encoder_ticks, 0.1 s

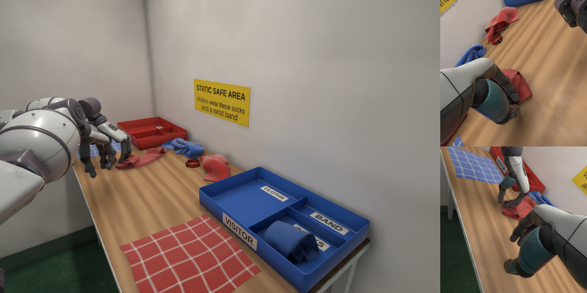R joints 38 41 -62 125 31 -66 28, 469 -5 92, 0 0 -100, 73 68 0, 42, tips 21 26 153, 30 89 155, 6 89 155. L joints 19 37 -26 109 39 -69 1, 569 196 31, -7 4 -100, -85 53 8, 8, tips 21 -44 153, 30 -72 154, 6 -73 155. Torso joints 569. Base. Camera 382 -884 477, 54 76 -36, 82 -57 1
2484,2513,1342,3468,2397,1293,2370,42,21,26,153,30,89,155,6,89,155,2262,2466,1749,3289,2493,1265,2058,8,21,-44,153,30,-72,154,6,-73,155,569,0,0,2048

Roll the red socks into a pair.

2484,2514,1343,3468,2397,1294,2370,42,21,26,153,30,90,155,6,89,154,2276,2458,1741,3279,2485,1258,2058,9,21,-43,153,30,-73,154,6,-73,155,569,0,0,2048
